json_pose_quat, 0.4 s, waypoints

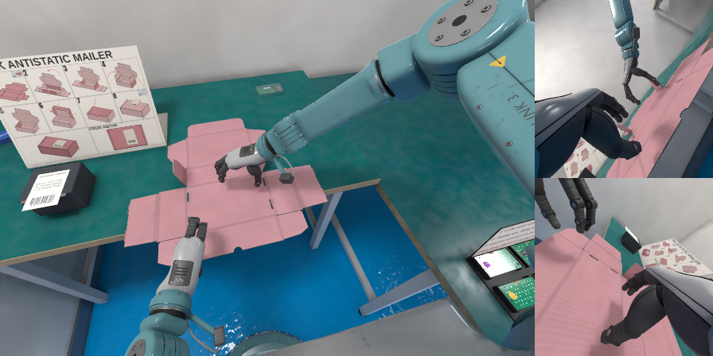R 531 -41 58, 11 11 -99, 35 93 14, 80, tips 15 -1 124, 21 94 126, 4 94 125. L 380 78 63, 68 -4 -73, -68 32 -66, 49, tips 15 -15 124, 21 -79 126, 4 -80 125. Base. Head -14 52. Camera 144 -18 548, 60 -15 -78, -25 -97 0
{"right": {"position": [0.531, -0.041, 0.058], "rotation": [0.045, 0.183, 0.980, 0.063], "gripper": 0.080, "thumb": [0.015, -0.001, 0.124], "index": [0.021, 0.094, 0.126], "middle": [0.004, 0.094, 0.125]}, "left": {"position": [0.380, 0.078, 0.063], "rotation": [0.289, -0.537, 0.759, -0.228], "gripper": 0.049, "thumb": [0.015, -0.015, 0.124], "index": [0.021, -0.079, 0.126], "middle": [0.004, -0.080, 0.125]}, "base": [0.000, 0.000, 0.000], "head": [-0.251, 0.901]}

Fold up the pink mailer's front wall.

{"right": {"position": [0.518, -0.037, 0.042], "rotation": [0.033, 0.053, 0.998, 0.006], "thumb": [0.015, -0.001, 0.125], "index": [0.021, 0.095, 0.126], "middle": [0.004, 0.095, 0.125]}, "left": {"position": [0.362, 0.066, 0.012], "rotation": [0.322, -0.517, 0.762, -0.219], "gripper": 0.050}}
